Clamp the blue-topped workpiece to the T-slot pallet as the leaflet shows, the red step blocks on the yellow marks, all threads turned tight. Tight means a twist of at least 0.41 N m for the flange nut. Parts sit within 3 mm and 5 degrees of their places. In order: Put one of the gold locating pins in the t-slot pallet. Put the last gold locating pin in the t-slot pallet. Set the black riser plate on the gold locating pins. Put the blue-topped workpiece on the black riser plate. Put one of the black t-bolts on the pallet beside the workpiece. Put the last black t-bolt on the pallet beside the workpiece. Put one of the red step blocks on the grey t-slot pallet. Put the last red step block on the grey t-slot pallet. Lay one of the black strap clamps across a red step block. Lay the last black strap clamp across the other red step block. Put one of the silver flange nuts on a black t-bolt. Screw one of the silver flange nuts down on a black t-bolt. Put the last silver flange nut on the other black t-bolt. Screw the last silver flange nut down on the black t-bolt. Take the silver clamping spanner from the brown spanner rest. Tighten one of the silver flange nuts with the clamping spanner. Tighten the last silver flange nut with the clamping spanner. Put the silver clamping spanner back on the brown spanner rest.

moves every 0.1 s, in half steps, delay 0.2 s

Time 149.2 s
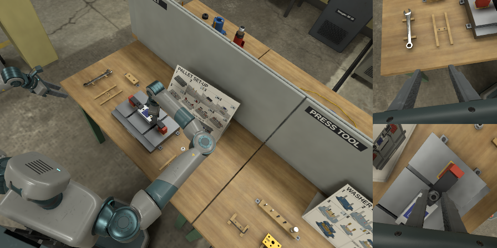C559 R483781423500600500507500400028e537724358 L355765448538585538571500429060e263729375

R500498498500358500500
R500498498502358500500
R500498498502358500500
R502498496502360500500
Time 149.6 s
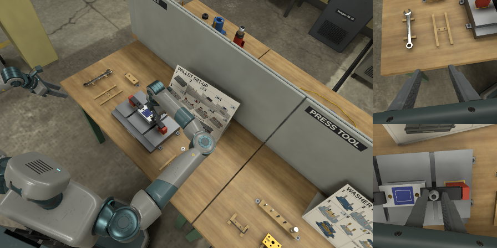C559 R483781423500600500578500438028e537724358 L355765448538585538571500429060e263729375

R502498496500360498500
R502498496500358498500
R500498498500358500500
R500498498500358500500e498494504
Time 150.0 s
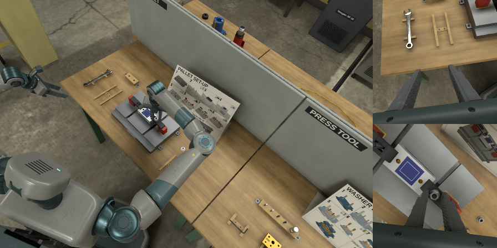C559 R483781423500600500600500505028e537724358 L355765448538585538571500429060e263729375

R500498498500358500500
R502498498502358500500
R500498496500360500500
R502498496500360500500
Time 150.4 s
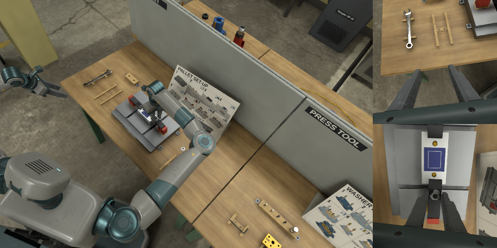C559 R483781423500600500563500578028e537723358 L355765448538585538571500429060e263729375

R500498496500358500500
R500498498500358500500
R500500498500358500500
R500500498500360500500
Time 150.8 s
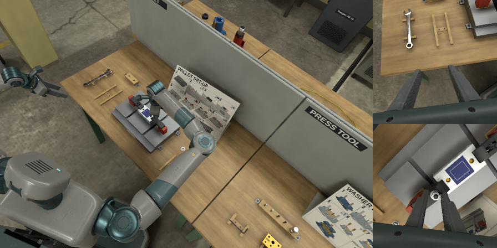C559 R483781423500600500475500597028e538723357 L355765448538585538571500429060e263729375

R502498498502358500500
R502498496502358500500
R502498496502358498500
R500498496500362498472
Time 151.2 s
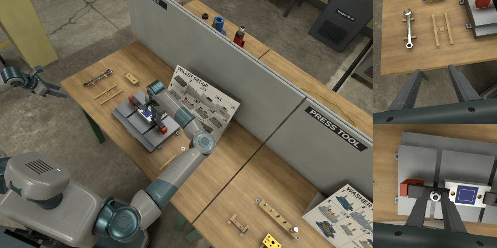C559 R483781423499600500417499556028e538724357 L355765448538585538571500429060e263729375

R500498498500396498500
R500498498500442500500
R502498498500478500500
R502498498500498500500
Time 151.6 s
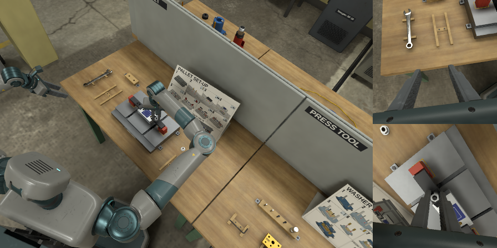C559 R483781423500600500401500484016e538724357 L355765448538585538571500429060e263729375

R500498498500536500500
R500498496500582500500
R500498496500620500500
R500498496500636500500e500498502
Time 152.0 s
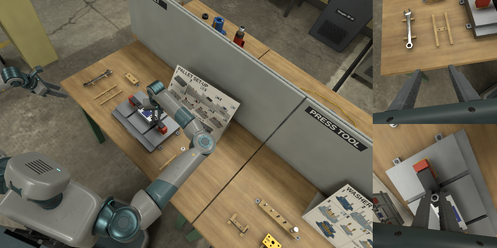C559 R483781423500600500400500492016e537724358 L355765448538585538571500429060e263729375

R502498496500640502500
R502498496500640500500
R502498496500642500500
R502498496500642500500
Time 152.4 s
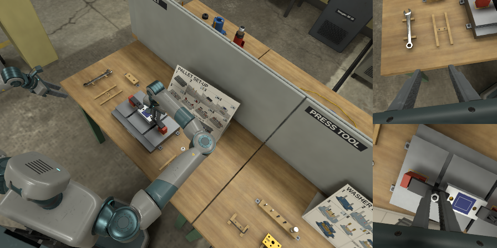C559 R483781423499600500431499572016e538723357 L355765448538585538571500429060e263729375

R502498496500642500500
R502498496500642500500
R502498496500642500500
R500498496500642500500e498496504
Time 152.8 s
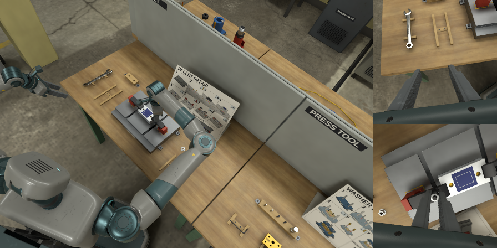C559 R483781423500600501507499600016e538724357 L355765448538585538571500429060e263729375

R500498496500642500500
R500498496500640500500
R500498496500640502500
R501498494500642502500
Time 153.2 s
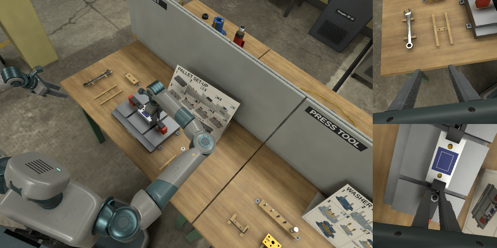C559 R483782423500600501578500562016e538723357 L355765448538585538571500429060e263729375

R501498494500642502500
R501498494498642500500
R499498494498640500500
R499498494498642500500
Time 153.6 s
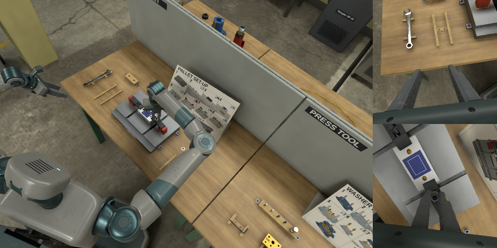C559 R483782423499600501600501494016e538724357 L355765448538585538571500429060e263729375

R499498494498642500500
R499498494500642502500
R501498494500640502500e498496504
R501498494500640502500
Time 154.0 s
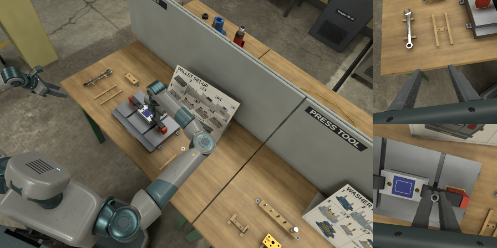C559 R483782423500600501563501422016e538724357 L355765448538585538571500429060e263729375

R499498494498640500500
R499498494498612500500
R501498494498568500500
hold
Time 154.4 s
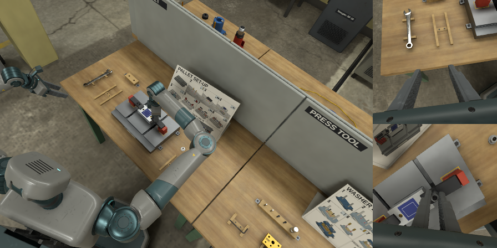C559 R483782423500600501479501402016e538724357 L355765448538585538571500429060e263729375

hold
hold
hold
R500498496498500500512
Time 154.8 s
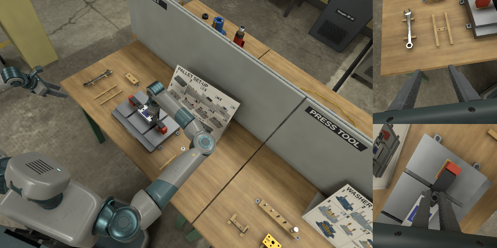C559 R483782423500600501467501406016e538724357 L355765448538585538571500429060e263729375

hold
hold
hold
R500498498500488500500
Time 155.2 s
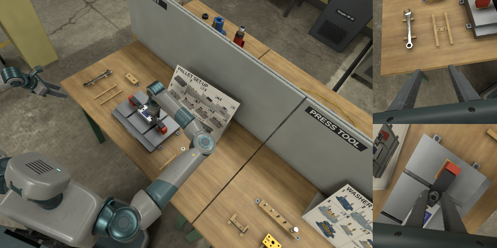C559 R483782423500600500466500406028e538724357 L355765448538585538571500429060e263729375

R502498498500448500500
R502498498502406500500
R502498498502374500500
R502498498500362500500
R502498498500360500500
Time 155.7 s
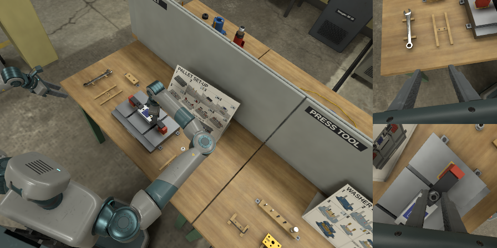C559 R483782423500600500499500400028e538724357 L355765448538585538571500429060e263730375

R500498498500358500500
R500498498502358500500
R500498498502358500500
R502498498502360500500
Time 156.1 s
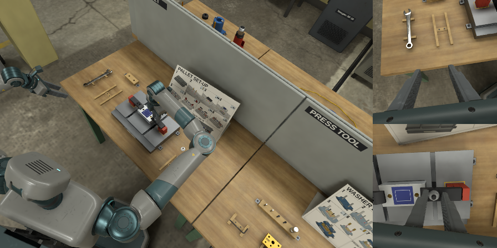C559 R483782423500600500580500440028e537724358 L355765448538585538571500429060e263730375

R502498498500360498500
R502498496500358498500
R500498496500358498500
R500498496500358500500
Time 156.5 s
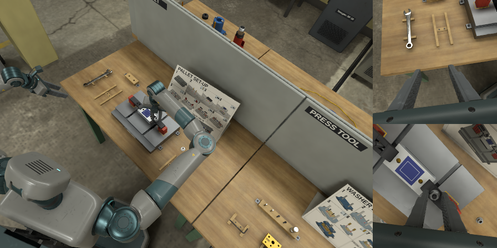C559 R484782423500600500598500518028e537724358 L355765448538585538571500429060e263730375

R500498498500358500500
R500498498500358500500
R500500498500358500500
R500500498500360500500
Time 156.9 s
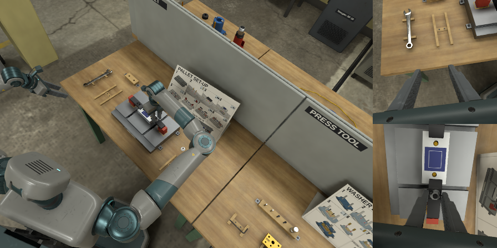C559 R483782423500600500561500579028e537724358 L355765448538585538571500429060e263730375

R502498496500360500500e502496500
R502498496500360500500
R502498496500358500500
R500498498500358500500
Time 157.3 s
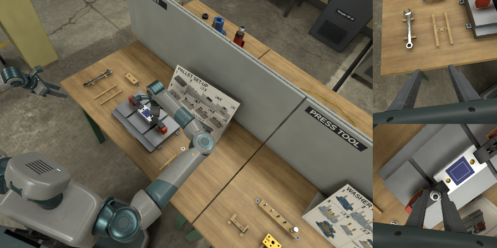C559 R483782423500600500473500596028e538723357 L355765448538585538571500429060e263729375

R500498498500358500500
R500498498500358500500
R500498496500358500500
R500498496502364500472
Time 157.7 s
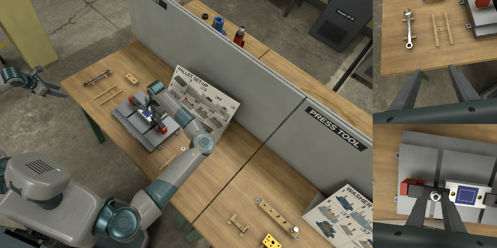C559 R483782423500600500411500545028e537723358 L355765448538585538571500429060e263729375

R502498498502400500500
hold
R502498498
R500498498500500500500
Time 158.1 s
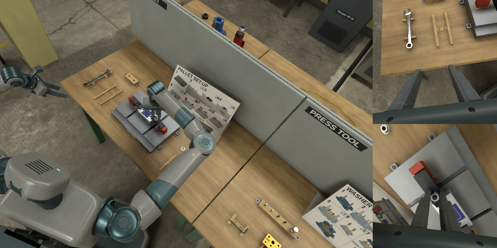C559 R483782423499600501401499486016e538724357 L355765448538585538571500429060e263729375

R500498496500540500500
R500498496500586500500
R500498496500624500500
R502498496500638500500
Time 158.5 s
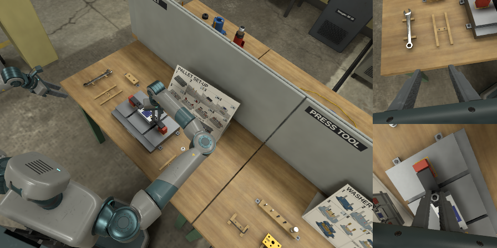C559 R483782423500600501400500502016e538724357 L355765448538585538571500429060e263729375

R502498496500642500500e498496504
R502498496500642500500
R502498496500642502500
R502498496500642502500
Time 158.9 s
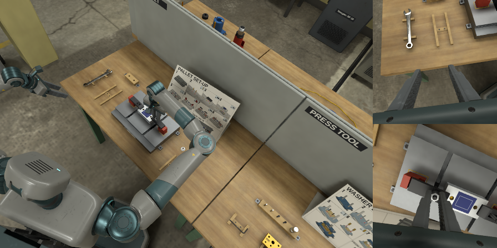C559 R483782423500600501425499567016e538723357 L355765448538585538571500429060e263729375

R502498496500644502500
R502498496500644500500
R502498496500644500500
R503498494500642500500
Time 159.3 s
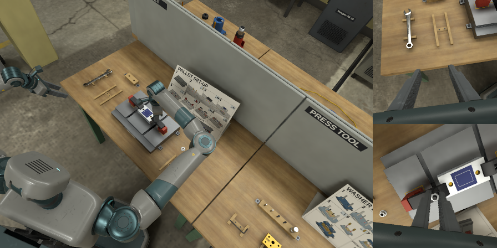C559 R483782423499600501510500599016e538724357 L355765448538585538571500429060e263729375

R503498494500642500500
R503498494500644500500e500496502
R503498494498644500500
R503498492498644500500
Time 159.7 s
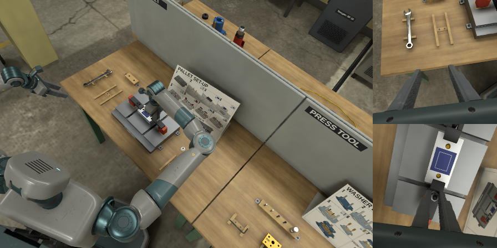C559 R483782424500600501574500568016e538724357 L355765448538585538571500429060e263729375

R501498492498642502500
R501498492500644502500
R501498492500644502500
R501498492498638500500
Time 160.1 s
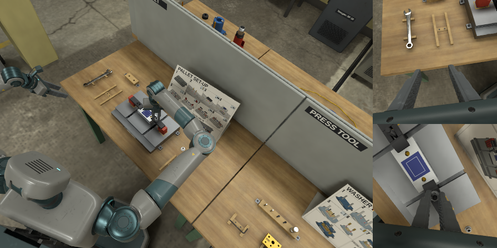C559 R483782424500600501600500490016e538724357 L355765448538585538571500429060e263729375

R501498492498602500500
hold
R501498492498522500500
hold
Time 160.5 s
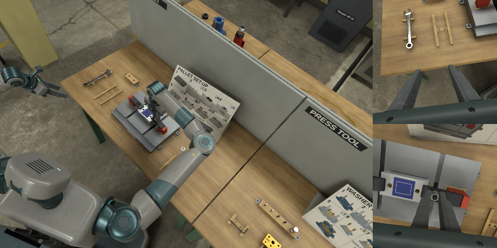C559 R483782424500600501569501428016e538724357 L355765448538585538571500429060e263729375

hold
hold
R501498492498530502500
R501498492498554502500
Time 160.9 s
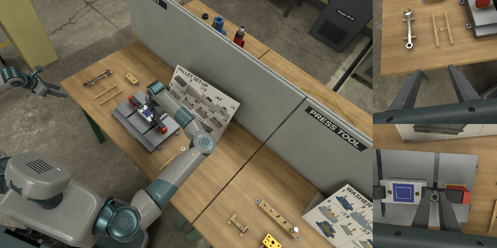C559 R483782424500600501565501424016e538724357 L355765448538585538571500429060e263729375

R501498492498552502500
R501498492498532500500
R503498494
hold
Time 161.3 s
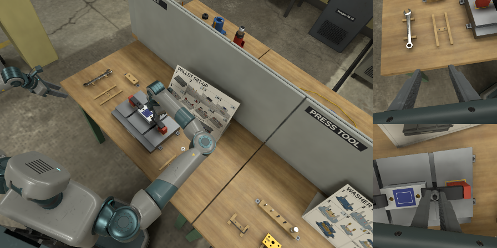C559 R483782423499600501545501411018e538724357 L355765448538585538571500429060e263729375

hold
R505498495500454500500
R505498495500408500500
R503498494500372498500
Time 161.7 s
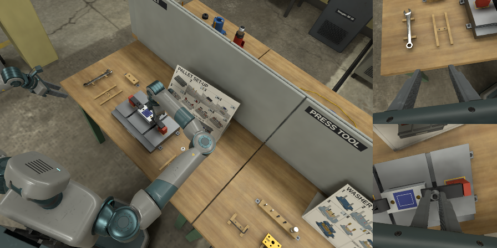C559 R483782424500600501547501412017e538724357 L355765448538585538571500429060e263729375

R501498492500360498500
R501498492500356498500
R501498492498354498500
R501498492498354498500
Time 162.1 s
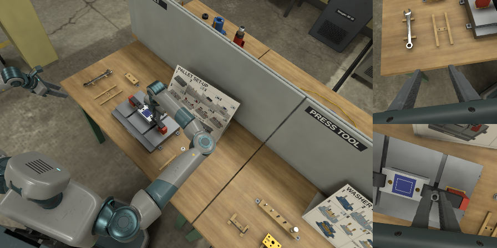C559 R483782424500600501595501468016e538724357 L355765448538585538571500429060e263729375

R501498492498354498500
R501498492500354500500
R501498492500354500500
R501498492498356500500
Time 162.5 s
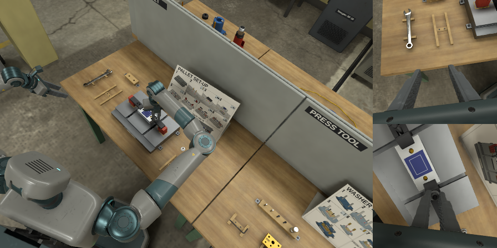C559 R483782424500600501587500549016e538724357 L355765448538585538571500429060e263729375

R501498492498356498500
R501498492498398498500
R501498494500484500500e500494502
R501498494498568500500
